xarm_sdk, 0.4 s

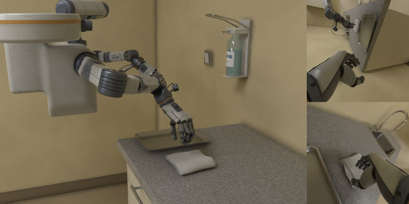R 360 -375 79, 0 -1 -100, 55 -83 0, 41, tips 15 19 124, 21 75 125, 4 74 125, -13 75 121, -28 77 109. L 437 99 170, 66 -10 -74, 14 99 0, 41, tips 15 -19 124, 21 -75 125, 4 -75 126, -12 -75 122, -27 -77 109. Camera -112 -1451 532, 31 92 -26, 95 -32 -1
right.set_servo_cartesian([359.5, -374.6, 78.8, 179.8, 0.3, 33.7])
right.set_gripper_position(359)
right.move_thumb(15.1, 18.8, 124.1)
right.move_index(20.7, 74.5, 125.1)
right.move_middle(4.1, 74.1, 125.2)
right.move_ring(-12.7, 75.0, 121.3)
right.move_little(-27.8, 76.8, 109.5)
left.set_servo_cartesian([436.6, 98.8, 169.7, -179.9, 42.2, 171.8])
left.set_gripper_position(359)
left.move_thumb(14.9, -19.0, 124.3)
left.move_index(20.7, -74.5, 125.3)
left.move_middle(4.1, -74.7, 125.6)
left.move_ring(-12.5, -74.9, 121.7)
left.move_little(-27.4, -76.6, 109.4)

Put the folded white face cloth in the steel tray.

right.set_servo_cartesian([359.8, -374.6, 78.8, 180.5, 0.3, 45.6])
right.set_gripper_position(481)
right.move_thumb(15.1, 11.8, 124.1)
right.move_index(20.7, 81.5, 125.1)
right.move_middle(4.1, 81.1, 125.2)
right.move_ring(-12.7, 82.0, 121.3)
right.move_little(-27.9, 83.8, 109.5)
left.set_servo_cartesian([436.9, 98.9, 169.6, -179.9, 42.1, 171.8])
left.set_gripper_position(358)
left.move_thumb(14.5, -18.2, 124.4)
left.move_index(20.8, -75.2, 125.3)
left.move_middle(4.0, -74.8, 125.6)
left.move_little(-27.4, -76.7, 109.4)
